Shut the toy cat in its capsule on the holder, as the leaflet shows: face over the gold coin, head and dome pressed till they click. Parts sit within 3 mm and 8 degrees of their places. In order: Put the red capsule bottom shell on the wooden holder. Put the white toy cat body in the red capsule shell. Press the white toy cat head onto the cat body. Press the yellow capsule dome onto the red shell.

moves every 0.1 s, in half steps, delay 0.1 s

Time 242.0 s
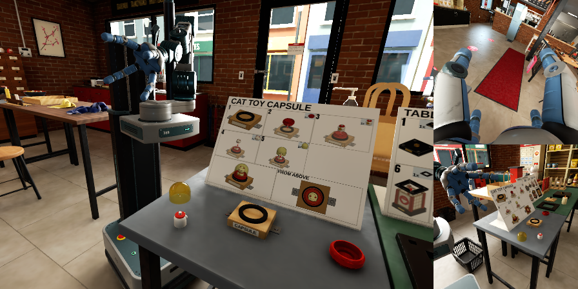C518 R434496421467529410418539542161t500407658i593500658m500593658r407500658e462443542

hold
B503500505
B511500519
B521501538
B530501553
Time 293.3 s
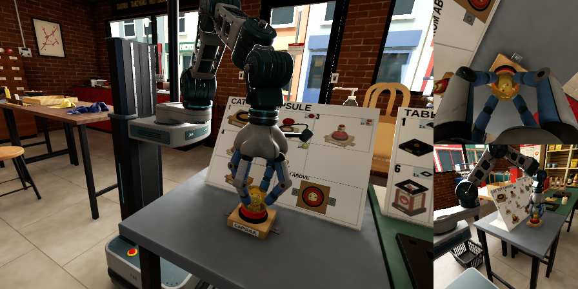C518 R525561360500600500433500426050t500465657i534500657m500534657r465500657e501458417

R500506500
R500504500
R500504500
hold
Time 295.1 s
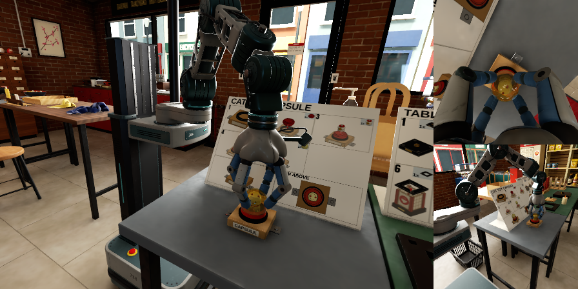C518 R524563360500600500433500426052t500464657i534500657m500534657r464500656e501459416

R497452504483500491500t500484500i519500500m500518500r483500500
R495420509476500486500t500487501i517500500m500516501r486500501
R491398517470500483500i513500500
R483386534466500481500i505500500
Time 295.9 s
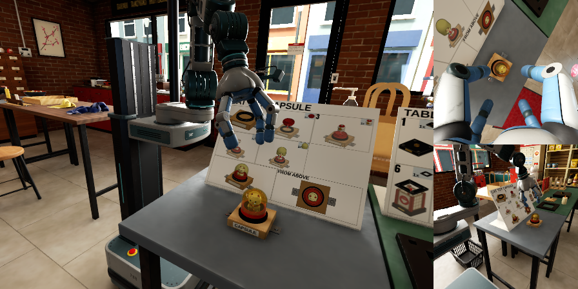C518 R518532371520591464431487429084t500448657i552500657m500552658r449500657e488441454

R486536526487500492500
R495530507494500497500
hold
hold
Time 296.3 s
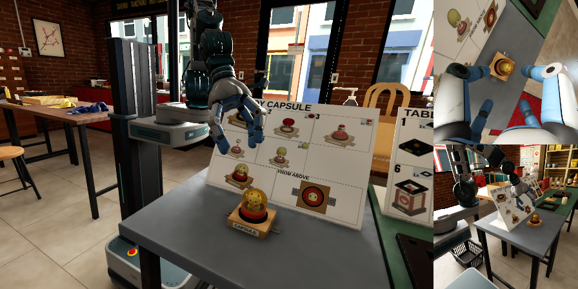C518 R515537376525586456431484430085t500448657i552500657m500552658r448500657e485441463

R500500500
hold
hold
hold
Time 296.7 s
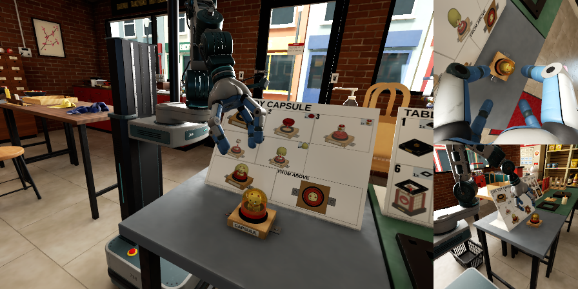C518 R515537376524587456431484430085t500448657i552500657m500552658r448500657e485441463

hold
hold
hold
hold
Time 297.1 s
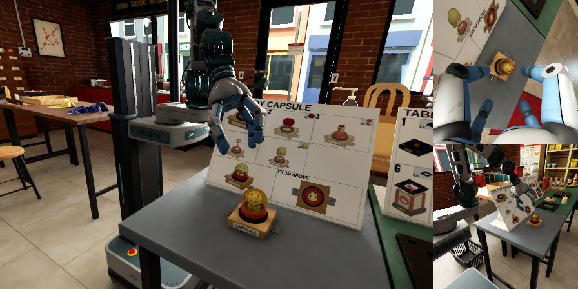C518 R515537376524587456431484430085t500448657i552500657m500552658r448500657e486441463

done
